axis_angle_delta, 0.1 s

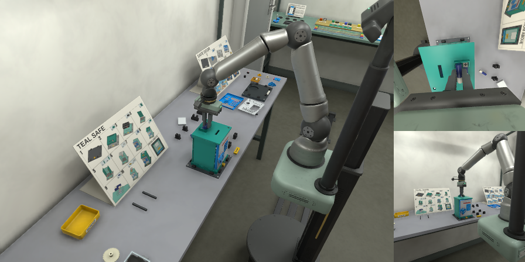R 471 134 218, 0 1 -100, 100 -1 0, 12. Camera 50 1105 989, 35 -71 -61, -89 -46 3

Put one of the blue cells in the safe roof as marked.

position: 0.0 0.0 -0.2; gripper: 0.0
